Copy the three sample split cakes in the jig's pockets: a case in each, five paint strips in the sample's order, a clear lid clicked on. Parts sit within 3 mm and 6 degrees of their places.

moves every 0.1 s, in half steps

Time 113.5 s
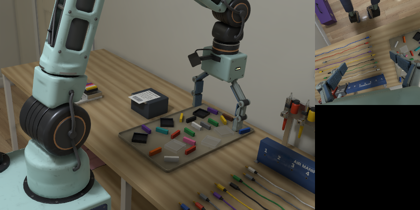C527 R547620470500600500441500581138e477513433

hold
B500501500
B500505500
B501510500
B502514500
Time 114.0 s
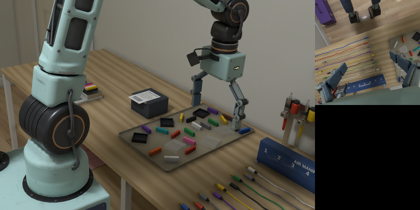C527 R546620472500600500441500581138e476513435

B502518500
B502523499
B502527499
B502529500
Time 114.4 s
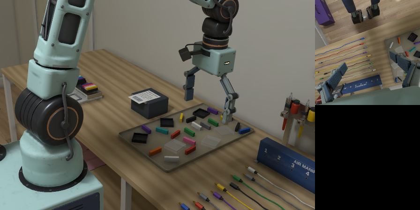C527 R542620478500600500441500581138e471513443

B503532500
B503534500
B503536499
B503536499
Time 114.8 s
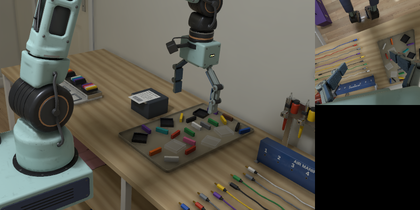C527 R533620492500600500441500581138e463513456

B503537499
B503536500
B503536500
B503534500
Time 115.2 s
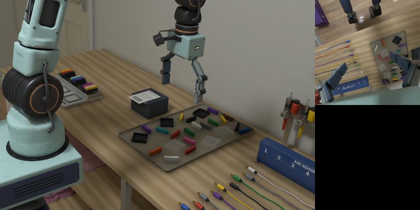C527 R525620506500600500441500581138e455513470

B503532499
B503529499
B502526500
B502523500
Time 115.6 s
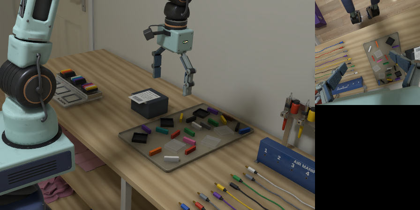C527 R518620517500600500442500581138e448513481

B501519500
B501514500
B501510500
hold
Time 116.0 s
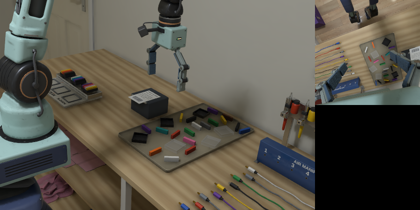C527 R515620523500600500442500581138e445513487

hold
hold
hold
hold
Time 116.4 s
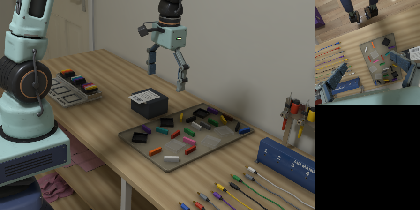C527 R515620523500600500442500581138e445513487

R508504506500498498460
R520506514502498498460
R532512528504496496460
R546516538506494494460
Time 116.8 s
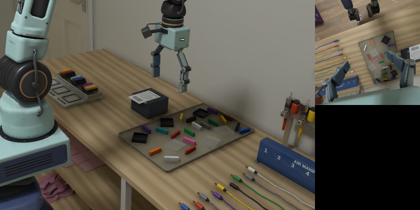C527 R519622526501600501440500580118e447514490

R560522546508490490460
R572528556510488488460
R576532562512486486460
R580534564514484484460
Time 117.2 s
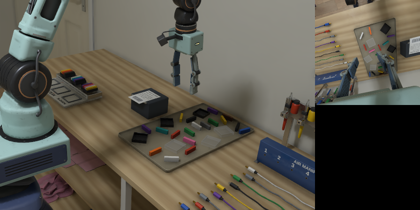C527 R534628538508599508433499574060e457519497

R580534562516484484462
R580536562516484484500
R580538562518482484500
R580540562518482484500
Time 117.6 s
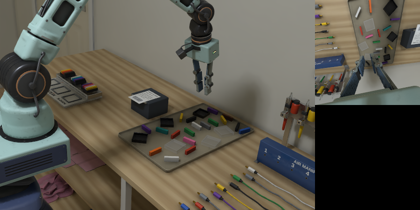C527 R551636552517596521424499565022e470528502

R580542558518482484500
R578544560520482484500
R576548558520484486500
R576552556520484488500
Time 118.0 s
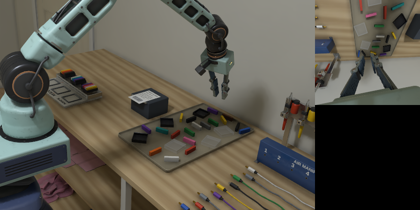C527 R568646564523591536416500554022e485540503

R574554554520484488500
R572558552520484488500
R568564550518486490500
R562568546516488490500
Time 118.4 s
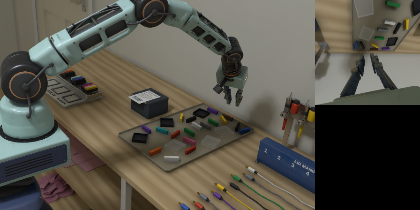C527 R584659576523584550410499544022e500561501

R550564538514490492500
R538552526512492494500
R524536518
R514524510504498496500
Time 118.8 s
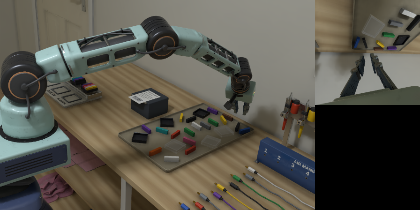C527 R593671582523579557408499538022e507580502

R506510506
R502504500502500498500
hold
hold
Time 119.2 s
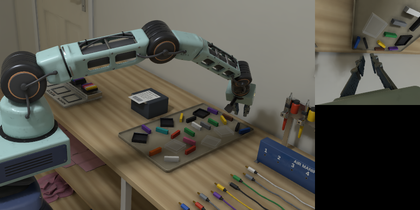C527 R593672583524578558407500538022e508581502

R498522502496500502500
R496544506494500504500
R496550508494500504500
R496540504496500502500
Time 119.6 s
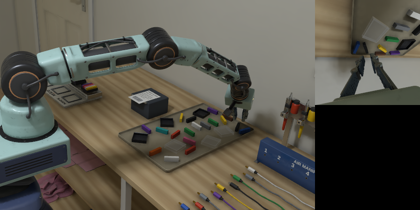C527 R593679584522580556407499537022e508588505

R498534500
R500528500
R500520500
R500512500
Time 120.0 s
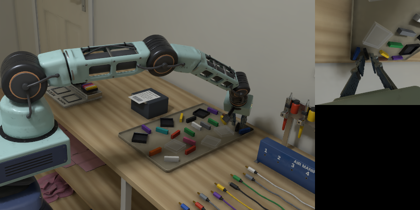C527 R593685584522581555407499537022e508593506

R500506500
R500504500
R500502500498500500486
hold
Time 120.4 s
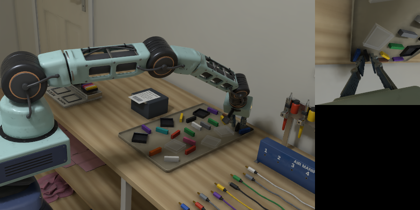C527 R593687584522581555407500538020e508594506

hold
R500500500
hold
R500500500500500500497
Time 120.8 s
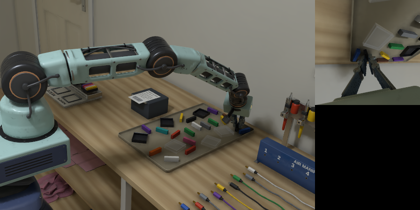C527 R593687584522581554407500538009e508594506

hold
hold
R500492500
R500480500
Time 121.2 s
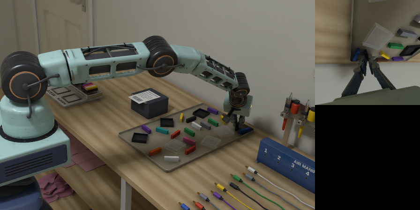C527 R593685584522581554407500538009e508593506

R498464500500502500500
R494452498
R478440490500504500500
R458436480500506500500
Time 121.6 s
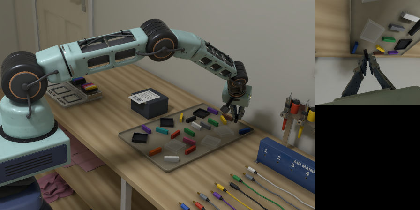C527 R589674582524581554408500540009e507581504

R434448470500506500500
R418466462500506500500e470390464
R408486460500506502500
R406496458500506502500
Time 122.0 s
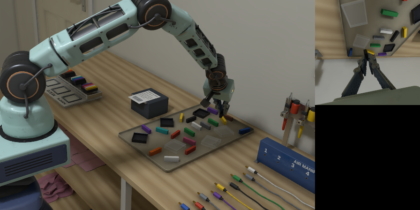C527 R571668574527580553411500545009e501557496

R406502458498508502500
R406502458498508502500
R406502460500508502500
R406504458500508504500
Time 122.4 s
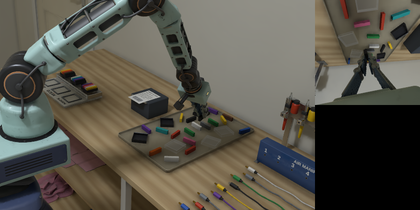C527 R550668565531580551414501551009e496546485

R406504460500508504500
R408502462500508502500
R408504460500506502500
R408510460498506502500
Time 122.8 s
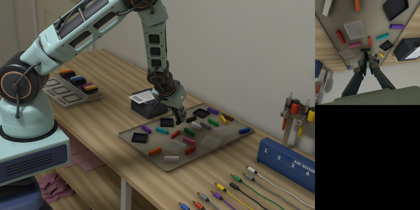C527 R529668556533581549417500556009e493540475

R414528462498506502500e510512470
R422546468500506500500e532540472
R446556476500506500500e542554486
R466554488500504502500e540556498
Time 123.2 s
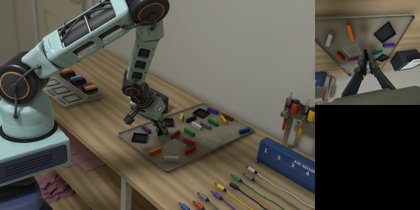C527 R515678550536581547420501560009e498547470

R484544494e530544502
R492530496
R498520498
R500518498
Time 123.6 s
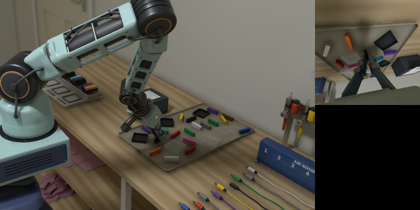C527 R513684550535581547420500560009e503554470

R500516500
R500512500
R500508500
R500504500
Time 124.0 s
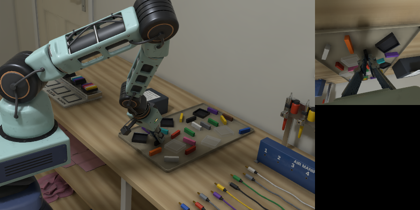C527 R513686550535581547420500560009e505557470

R500502500
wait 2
R500502500500502500509
R500500500
R500500500500500500500
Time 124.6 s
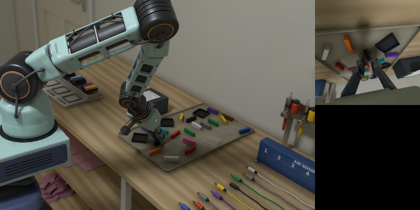C527 R513686550536581547421500561018e505557471

hold
hold
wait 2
R500488500
R500476500500500500504
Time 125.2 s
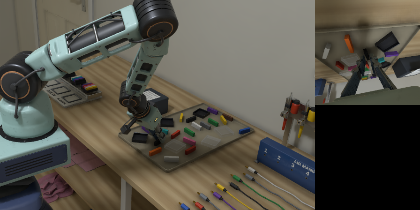C527 R513685550535581547420500560018e504556470

R502460502500502500500
R510448504500504500500
R530438510498506500500e454434508
R552440518498508502500e450436520
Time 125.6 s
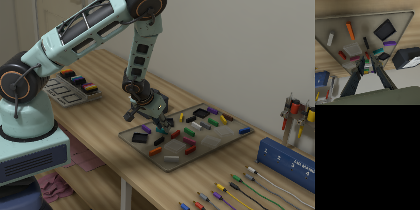C527 R518673551537581545423500563022e497545471

R572454528498510502500e458454536
R586472532498510502500
R592488532498512502500
R594496532498512502500
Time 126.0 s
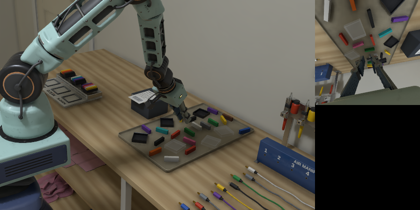C527 R537668558539583540428500570022e490538482

R592500532498512502500
R592500530496514502500
R588500530496514500500
R586496534498512500500
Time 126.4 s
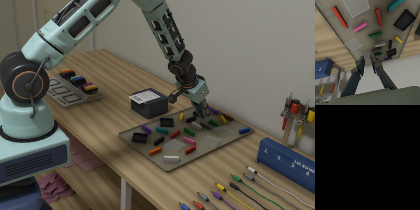C527 R557668564540584535435499576022e484540504

R588498530498512500500
R590498532498512500500
R592500530498514500500
R594502530498514500500
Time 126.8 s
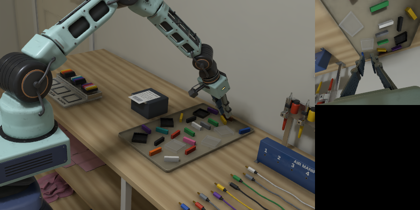C527 R577667571542586531442499582022e480554526

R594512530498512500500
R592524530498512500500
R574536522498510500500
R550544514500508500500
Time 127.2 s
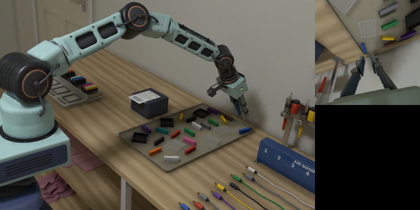C527 R595672577542587525449500586022e487576532

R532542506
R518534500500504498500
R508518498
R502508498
